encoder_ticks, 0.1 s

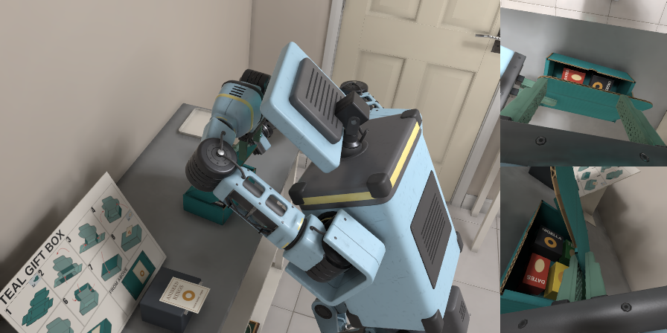R joints 104 60 -80 120 -52 21 -104, 493 -82 976, 25 94 -24, 61 3 79, 6. L joints 148 8 -86 93 116 -95 90, 416 -33 1070, 3 0 -100, -6 100 0, 90. Torso joints 351. Base. Camera -81 1048 1975, 32 -70 -63, -89 -45 5
3229,2733,1139,3415,1458,2284,862,6,3734,2140,1064,3108,3366,963,3077,90,351,0,0,2048

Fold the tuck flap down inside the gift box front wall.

3227,2733,1140,3413,1460,2285,861,4,3708,2155,1054,3161,3342,989,3083,90,351,0,0,2048
